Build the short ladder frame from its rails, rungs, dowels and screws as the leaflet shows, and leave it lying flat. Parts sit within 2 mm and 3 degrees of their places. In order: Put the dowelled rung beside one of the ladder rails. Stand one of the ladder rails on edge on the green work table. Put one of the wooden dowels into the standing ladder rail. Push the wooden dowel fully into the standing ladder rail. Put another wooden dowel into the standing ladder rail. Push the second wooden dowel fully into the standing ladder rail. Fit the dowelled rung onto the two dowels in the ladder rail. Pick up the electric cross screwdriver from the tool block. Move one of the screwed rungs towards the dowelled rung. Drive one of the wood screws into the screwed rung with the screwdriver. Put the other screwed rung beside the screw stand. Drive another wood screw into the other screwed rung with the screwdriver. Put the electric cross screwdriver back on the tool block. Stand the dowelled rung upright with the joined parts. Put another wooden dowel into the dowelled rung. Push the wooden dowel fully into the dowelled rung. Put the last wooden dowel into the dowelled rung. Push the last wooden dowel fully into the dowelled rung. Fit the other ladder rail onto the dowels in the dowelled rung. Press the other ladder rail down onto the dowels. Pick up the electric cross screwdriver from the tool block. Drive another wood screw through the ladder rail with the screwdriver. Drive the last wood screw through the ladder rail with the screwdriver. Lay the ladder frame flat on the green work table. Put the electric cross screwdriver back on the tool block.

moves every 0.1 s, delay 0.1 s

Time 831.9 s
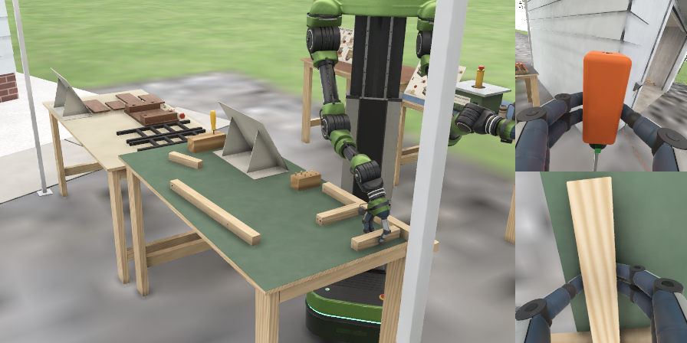C522 R610742706499600498448501585032t500475645i512524646m488523646e582670805 L722630657597511478479492403035t500527645i512475646m488475645e675661766

R504498504
R505498504
R504498504 Lt500464483i500529489m500528489
R504499504t500505499i500496499m500496499
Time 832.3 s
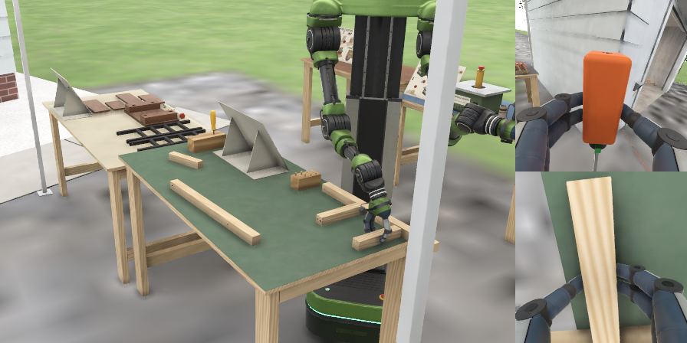C522 R612742706499600498448501585032t500475645i512524646m488523646e582670806 L722630657597511478479492403035t500527645i512475646m488475645e675661766

Rt500502500i500499500m500499500
Rt500499500i500501500m500501500
Rt500498500i500502500m500502500
Rt500497500i500503500m500503500
Rt500496500i500504500m500504500
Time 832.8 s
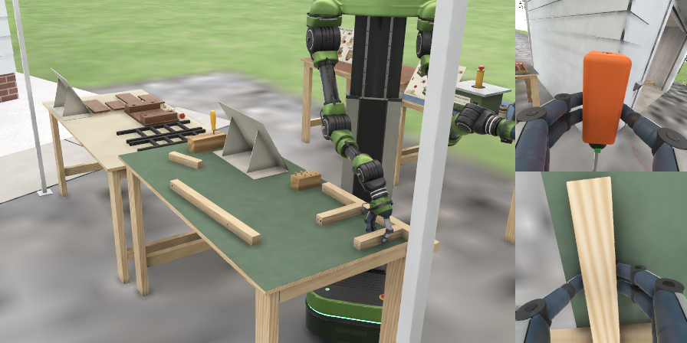C522 R613742707499600498448501585036t500473645i512525646m488525646e583671806 L722630657597511478479492403035t500527645i512474646m488475646e675661766

Rt500494500i500507500m500507500
hold
hold
hold
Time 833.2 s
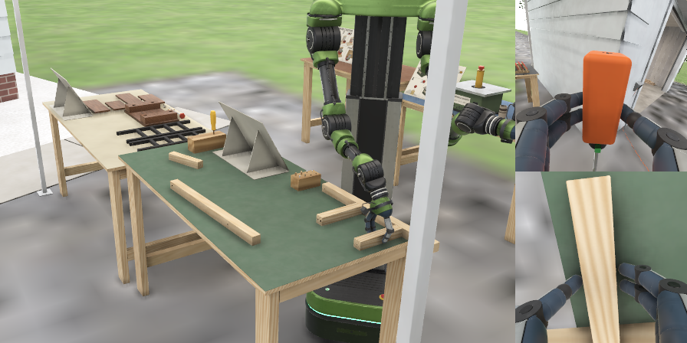C522 R613742707499600498448501585048t500467645i512532647m488532646e583671806 L722630657597511478479492403035t500527645i512474646m488475646e675661766

hold
hold
L488503508499505499500
L475509514499510498500
L460517523499516496500
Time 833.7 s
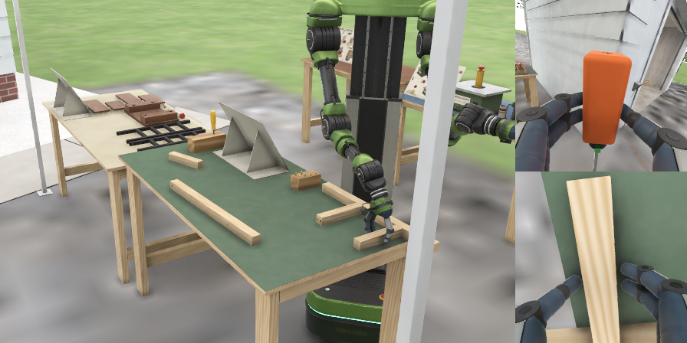C522 R613742707499600498448501585049t500466645i512533647m488533646e583671806 L719632659596510473474492404035t500527645i512474646m488475646e674664769

L451519529499520495500
L446520535499522495500
L445518539499522495500
L445516541499522496500
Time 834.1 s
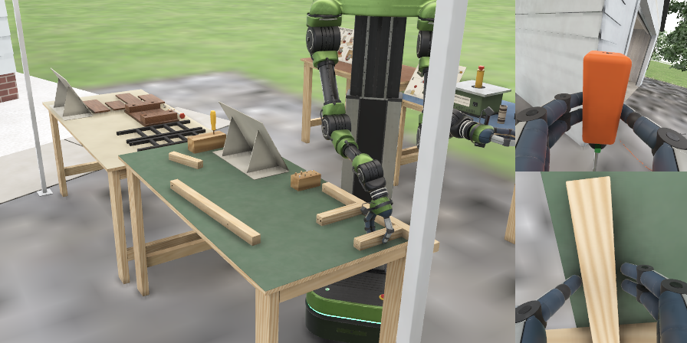C522 R613742707499600498448501585049t500466645i512533647m488533646e583671806 L701638668587505450450493413035t500527645i512474646m488475646e672676788

L446515542499522496500
L446513543500522496500
L447512545500521496500
L447510546501521496500
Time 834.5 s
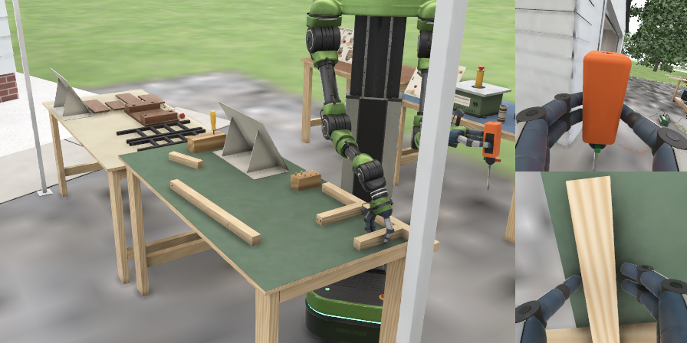C522 R613742707499600498448501585049t500466645i512533647m488533646e583671806 L682644682571501429429496429035t500527645i512474646m488475646e673683809

R499497502 L448510547501521496500
R500486502 L448509547502522496500
R499472501 L448509547502522497500
R498457499501500500500 L449508547503522497500
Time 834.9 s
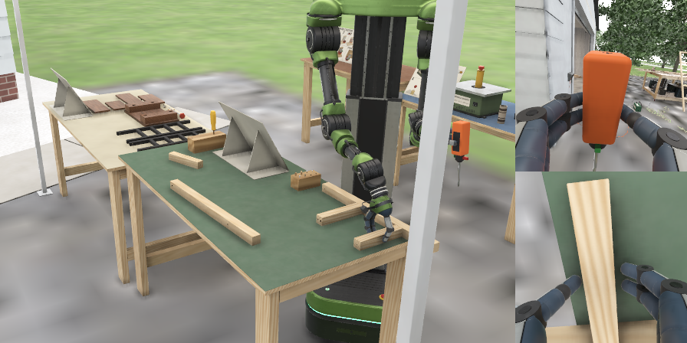C522 R613738707499600498448501585049t500466645i512533647m488533646e582671807 L663647697550500414414501450035t500527645i512474646m488475646e677685827

R494450496502500501500 L449508546503522497500
R485447487504502502500 L449509547503523496500
R474449478505505502500 L449510547503523496500
R464453469504507502500 L450510547503524496500
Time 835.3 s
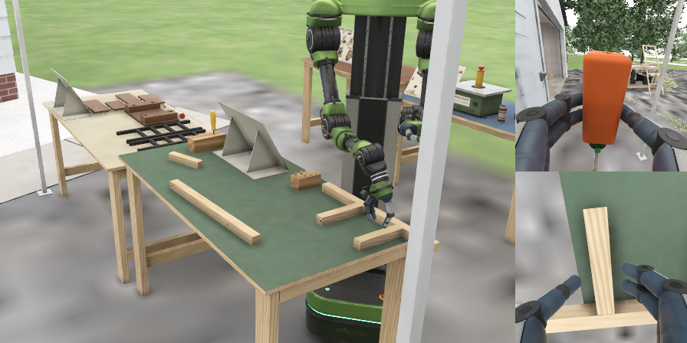C522 R609721703498600502450497586049t500466645i512533647m488533646e582668802 L645651712526502403404506474035t500527645i512474646m488475646e684683841

R458458466502508502500 L451510547503524497500
R453462465500509502500 L451510548503524497500
R451465465498509502500 L452510550503524497500
R450467465497509501500 L453511551503524497500
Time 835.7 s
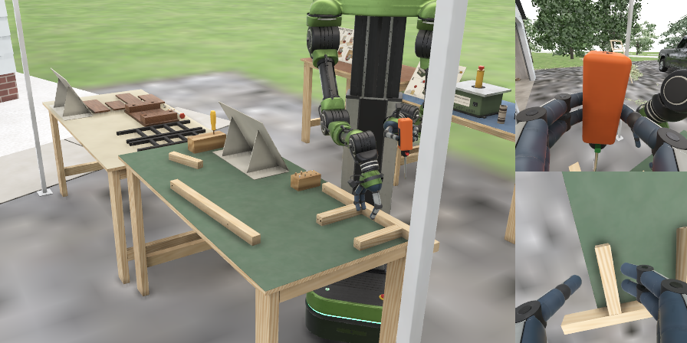C522 R594707691496600503459495591049t500466645i512533647m488533646e578660790 L627655728498506400401510502035t500527645i512474646m488475646e693681849

R449468465496509501500 L454511551503525497500
R449468466495509501500 L455512551503525497500
R448468467495509500500 L456512552502525498500
R448467469494509500500 L457513554502524498500
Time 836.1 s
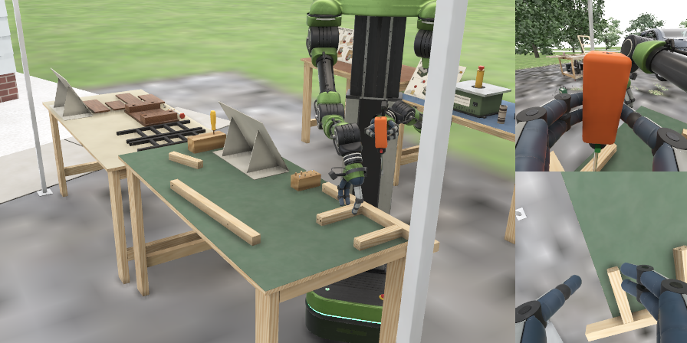C522 R576697678496600499469500595049t500466645i512533647m488533646e572651781 L611659745470510405406513531035t500527645i512474646m488475646e701678852

R448465470494508500500 L459513556502524499500
R450464471493508499500 L461513557502524499500
R452463472493507499500 L463513558502525499500
R459467477493506499500 L465513559502525500500
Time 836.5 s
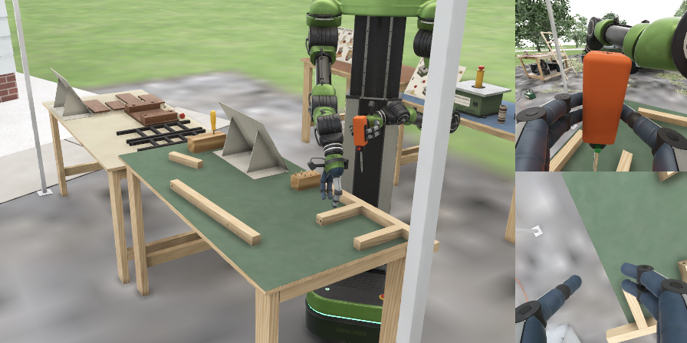C522 R559685666496600492478507597049t500466645i512533647m488533646e564640774 L597664764446512417418513556035t500527645i512474646m488475646e708676851

R467472482495504499500 L467514560503524500500
R480482490496503499500 L469515561503524501500
L471515561502523501500
L473516562502523501500
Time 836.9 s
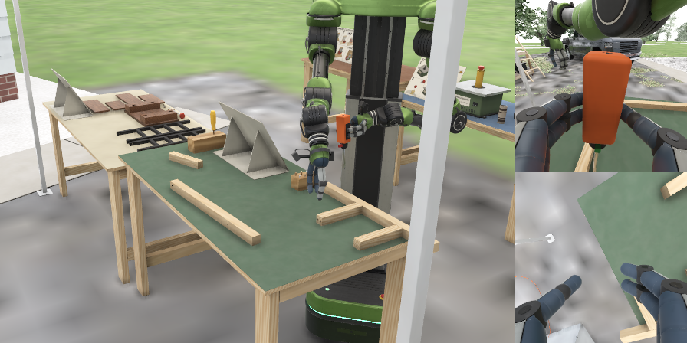C522 R550678661497599488483512598049t500466645i512533647m488533646e560634771 L585669785425514435436510576035t500527645i512474646m488475646e714675846

L475516563503522501500
L476518563503522502500
L477519563503521502500
L479521563503520502500
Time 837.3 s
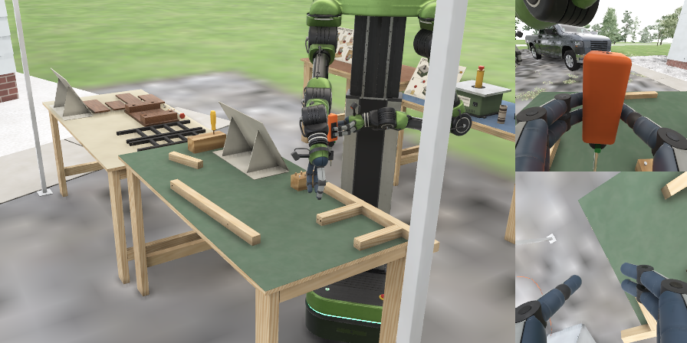C522 R550678661497599487483512598049t500466645i512533647m488533646e560634771 L576674806411513457457507590035t500527645i512474646m488475646e715676839

L480523564504519501500
L481524564504518500500
L482524561503517500500
L485522554502514500500
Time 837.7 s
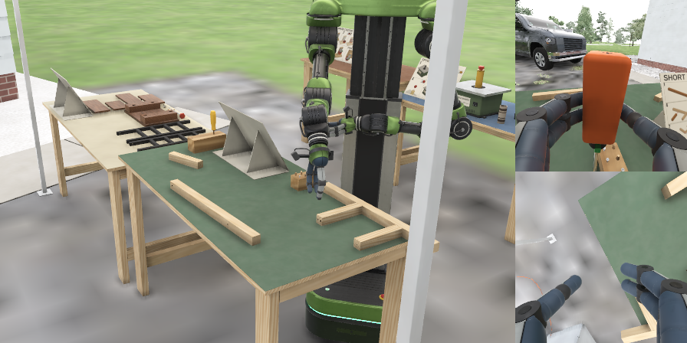C522 R550678661497599487483512598049t500466645i512533647m488533646e560634771 L569682828404514476477503597035t500527645i512474646m488475646e713678831

L488519544502511500500
L493512528
hold
hold
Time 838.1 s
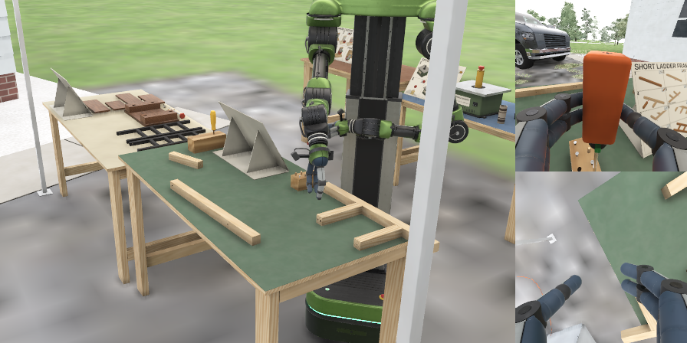C522 R550678661497599487483512598049t500466645i512533647m488533646e560634771 L566688839402514486486501599035t500527645i512474646m488475646e709679827

hold
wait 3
R501498501
hold
hold
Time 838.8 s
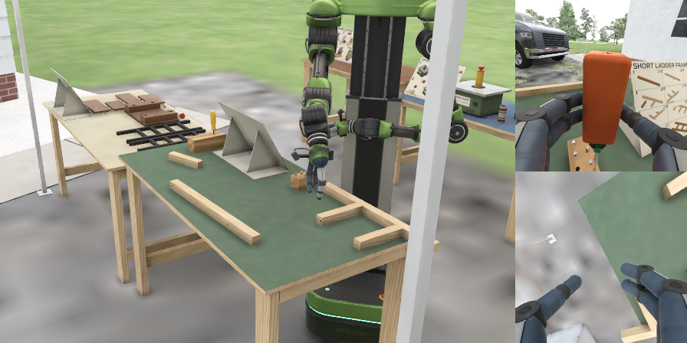C522 R550677661497599487483512598049t500466645i512533647m488533646e560634771 L566688839402514486486501599035t500527645i512474646m488475646e709679827

R501499502
hold
hold
L500505502
L499510503500500501500
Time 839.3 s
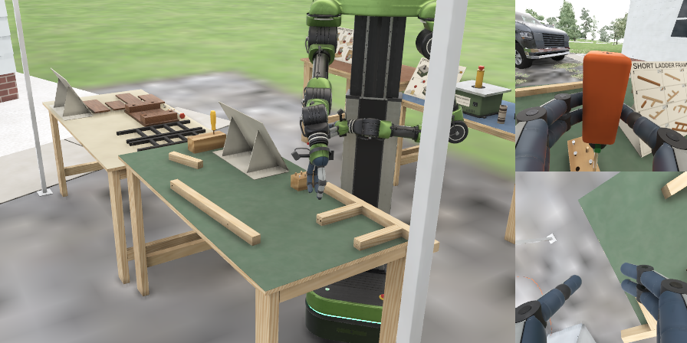C522 R550677661497599487483512598049t500466645i512533647m488533646e560634771 L566688839402514486486501599035t500527645i512474646m488475646e709679827

L499513503
L500512502
L500509502500500501500
L501508501
